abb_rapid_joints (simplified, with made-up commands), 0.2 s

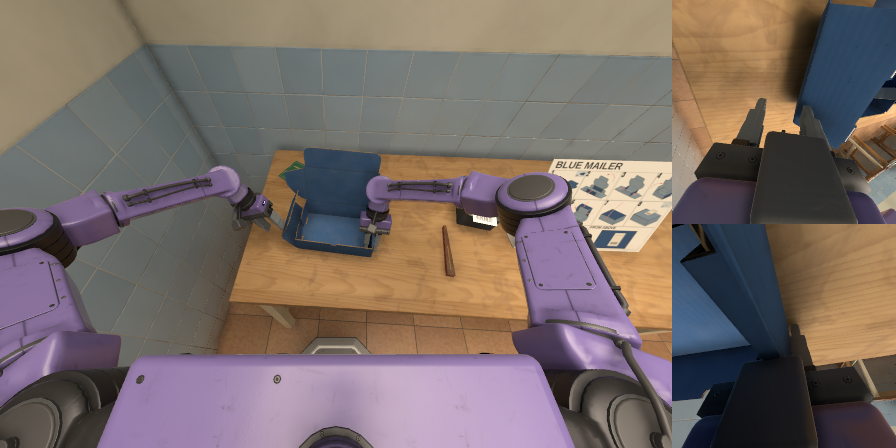R joints 90 22 54 76 -36 -81 72, 464 -117 21, -37 6 -93, -14 -99 -1, 21. L joints 92 52 63 92 -46 -64 36, 509 203 81, -5 -41 -91, -12 -90 42, 50. Torso joints 778. Base. Head 0 57. Camera 115 0 700, 54 0 -84, 0 -100 0
T_ROB_R: MoveAbsJ [90.4,21.5,54.1,76.4,-36.0,-80.7,72.4], v10, fine, tool0;
T_ROB_R: g_MoveTo 20.7;
T_ROB_L: MoveAbsJ [92.5,52.1,63.4,91.9,-45.9,-64.2,35.8], v10, fine, tool0;
T_ROB_L: g_MoveTo 49.5;
Set_torso [777.7];
Set_base [0.0,0.0,0.0];
Set_head [-0.1,57.4];

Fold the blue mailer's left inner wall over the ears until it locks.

T_ROB_R: MoveAbsJ [87.9,19.6,54.4,71.7,-32.6,-84.4,70.8], v100, fine, tool0;
T_ROB_L: MoveAbsJ [92.0,48.5,65.1,93.6,-48.0,-62.9,40.9], v200, fine, tool0;
T_ROB_L: g_MoveTo 49.7;
